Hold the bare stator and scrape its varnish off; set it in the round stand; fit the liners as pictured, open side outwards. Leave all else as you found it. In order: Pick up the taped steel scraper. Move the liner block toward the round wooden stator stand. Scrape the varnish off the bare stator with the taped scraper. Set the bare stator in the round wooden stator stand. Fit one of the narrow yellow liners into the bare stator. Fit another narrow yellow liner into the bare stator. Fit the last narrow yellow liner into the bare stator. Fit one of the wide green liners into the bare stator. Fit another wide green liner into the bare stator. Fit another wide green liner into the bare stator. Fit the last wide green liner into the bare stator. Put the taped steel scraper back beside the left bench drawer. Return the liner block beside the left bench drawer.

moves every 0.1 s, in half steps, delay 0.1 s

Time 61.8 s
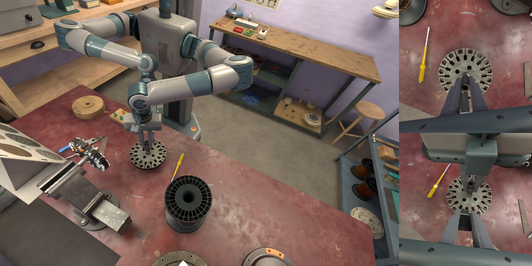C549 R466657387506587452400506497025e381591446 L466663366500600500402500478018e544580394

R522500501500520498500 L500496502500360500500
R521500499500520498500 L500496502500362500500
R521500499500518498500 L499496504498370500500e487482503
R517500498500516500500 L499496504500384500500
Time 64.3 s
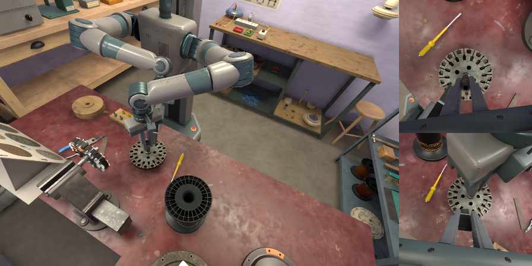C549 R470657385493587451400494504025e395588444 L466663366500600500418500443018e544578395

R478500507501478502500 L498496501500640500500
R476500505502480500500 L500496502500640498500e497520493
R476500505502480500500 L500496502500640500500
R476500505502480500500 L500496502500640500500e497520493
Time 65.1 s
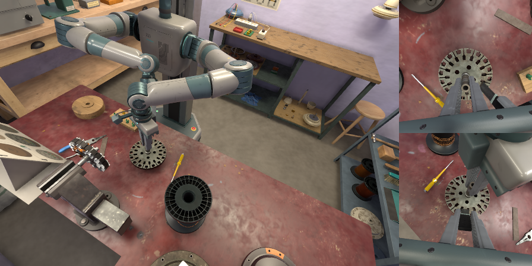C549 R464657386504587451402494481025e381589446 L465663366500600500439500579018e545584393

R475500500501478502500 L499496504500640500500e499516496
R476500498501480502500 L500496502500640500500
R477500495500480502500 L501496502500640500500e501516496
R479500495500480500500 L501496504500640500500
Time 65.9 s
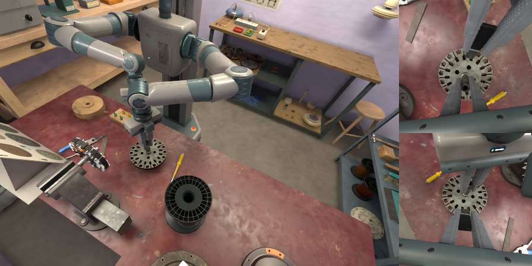C549 R457657385515587454409494459025e370591450 L465663367500600500576500565018e546589392

R479500491500480502500 L501496502500640498500e499512498
R478500491500480502500 L501496502500640498500
R480500487500478500500 L501496502500640498500e495514495
R480500487500480500500 L501496502500638498500e497510497
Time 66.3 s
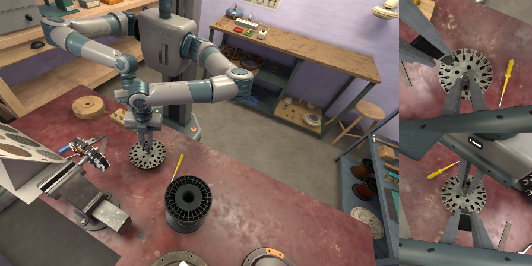C549 R454657383519587455414493450025e365593452 L465663367500600500600500494018e547591392

R482500490502480500500 L501498502500630500500
R484500490500484502500 L501498502500616500500
R489500493500488502500 L501498502500590500500e499510498
R493500494500492502500 L502498500500564500500
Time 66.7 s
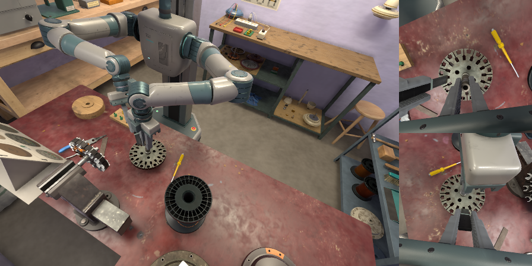C549 R451657381525587458420494440025e362595453 L466663367500600500571500430018e547592392

L502498500500536500500
hold
hold
hold
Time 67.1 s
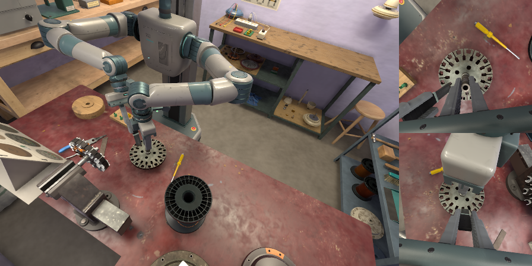C549 R451657380526587459422494437025e361596453 L466663367500600500549500413018e547593391

hold
R494500492509500490500 L500498502
R491500484517500481500 L498498501
R493500484517502481500 L498498501498490500500
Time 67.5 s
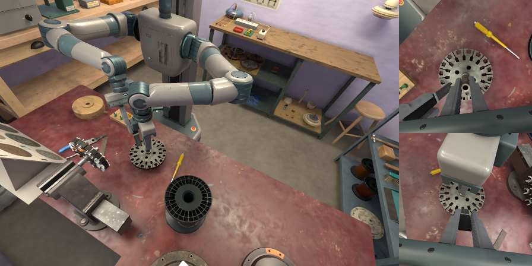C549 R450657380528588461422497437025e361596453 L466663367500600500549500413018e547593391

R498500491511504488500 L498498501498476500500
R505500503503508495500 L499498504498448501500e498498500
R509500512500512498500 L499498504500422502500
R510500517500516498500 L499498504500394502500e496490501
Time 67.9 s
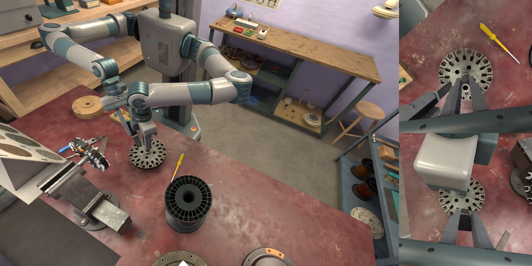C549 R450657378533587465421506439025e360600453 L466663367500600500561500421018e547593391

R510500519502518500500 L498498501500378500500
R512500519502520500500 L498498501500366500500
R514500518502520500500 L498498501500362500500e494488501
R516500518500520498500 L500496500500360500500
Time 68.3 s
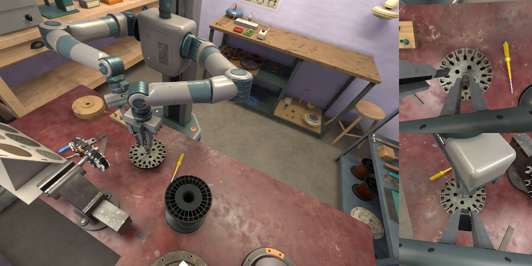C549 R451657381530588462415506447025e360598453 L465663367500600500597500474018e546591392

R516500518500520498500 L500496502500360500500
R516500518502520499500 L498496501500360500500e494488501
R517500516502520500500 L498496501498360500500
R519500517502520500500 L496496501498360500500
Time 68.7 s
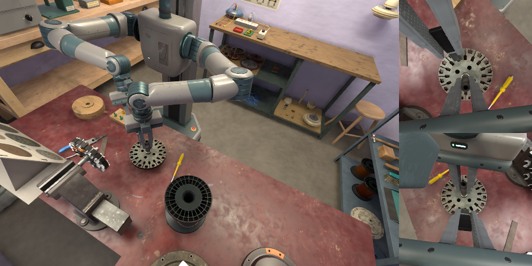C549 R454657383526587459410506457025e362596453 L465663367500600500588500548018e547589392

R519500515500520500500 L498496501498360500500e490488500
R519500515500522500500 L498496500500360500500
R520500513502520500500 L498496500498360500500e494488501
R520498513502520500500 L498496500498360500500e494488501
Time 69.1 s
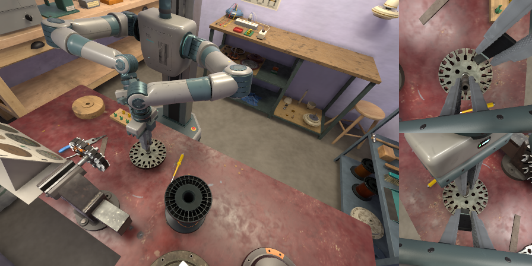C549 R457657385521587456406506467025e366594451 L465663367501600501530499595018e545587392

R520500511502520499500 L498496500498360500500e493482503
R520500511500520498500 L498496500498360501500
R521500509500522500500 L500496498498360500500e493484503
R522500509500522500500 L500496498498360500500e493484503
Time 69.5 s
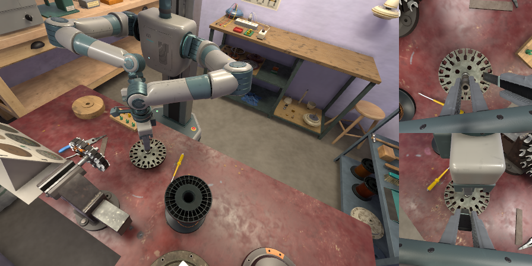C549 R460657386516587454403506478025e370592449 L465663367500600500456500590018e545585393

R523500507502520500500 L500496500500360500500
R523500507500520498500 L502496500500360500500e493484503
R521500505500520498500 L502496500500360500500
R521500505500520498500 L500496502498358500500e491484502
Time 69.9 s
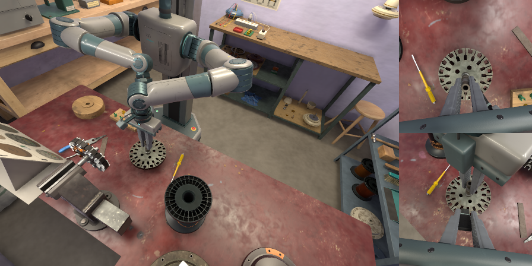C549 R463657387510587453401506489025e376590448 L465663366500600500406500535018e545582393

R522500503500520498500 L500496502498358500500e491480504
R522500503500520500500 L500496502498360500500
R522500501500520498500 L500496502500360500500e491480504
R524500502500520498500 L499496504500360500500
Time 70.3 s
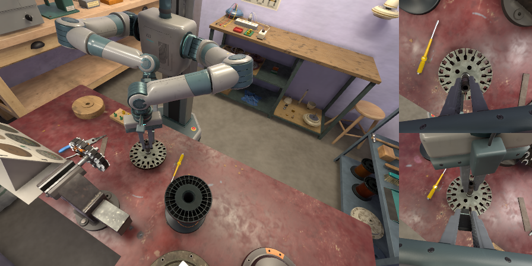C549 R467657387505587452400506500025e382589446 L465663366501600500408500460018e544579394

R523500499500520498500 L501496504500360500500e491480504
R521500499500520498500 L500496502500370500500
R519500498502518500500 L500496502500384500500
R515500497 L500496502500410500500e489488502
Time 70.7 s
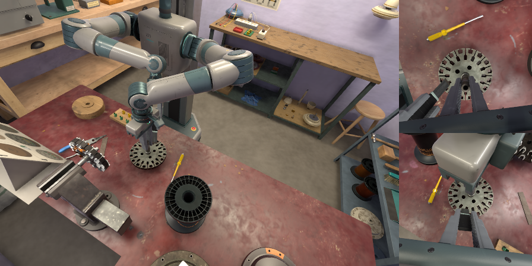C549 R470657387500587451401506512025e389588445 L466663367500600500459500409018e543576395

R511500498502508500500 L500496502498436500500
R506500499500504498500 L499496504500464500500
hold
hold
